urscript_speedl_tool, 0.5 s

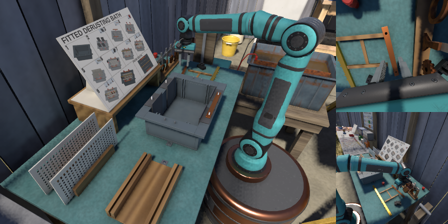R 96 578 1123, -1 100 -5, -96 0 27, 34. Base. Camera 639, 0 65 76, 100 0 0

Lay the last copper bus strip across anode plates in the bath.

speedl(in_tool([0.002, -0.002, 0.076, 0.00, -0.01, 0.01]), a=5)
rq_move(175)
set_base([0.000, 0.000, 0.000])
